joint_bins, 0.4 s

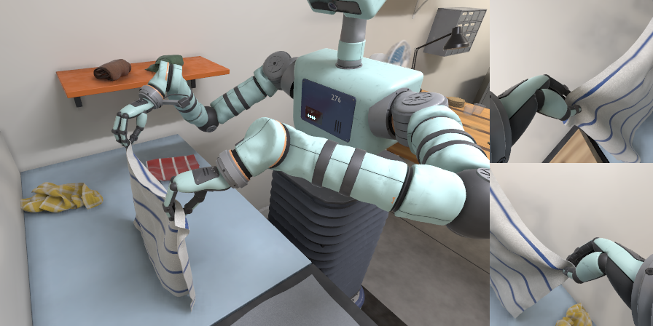R joints 48 33 -6 110 63 -95 49, 598 -176 1062, 36 19 -91, 89 24 40, 0, tips 13 37 102, 19 46 105, 4 45 104. L joints 81 63 -62 109 64 -64 81, 599 126 1062, 32 -18 -93, -90 24 -36, 0, tips 13 -34 104, 18 -45 104, 3 -41 105. Torso joints 235. Base. Camera 731 502 1414, -49 -69 -53, -82 57 3

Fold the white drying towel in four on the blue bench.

110 131 126 152 131 117 143 0 128 128 128 128 128 128 128 128 128 117 136 127 153 120 120 145 0 128 128 128 128 128 128 128 128 128 128 128 128 128
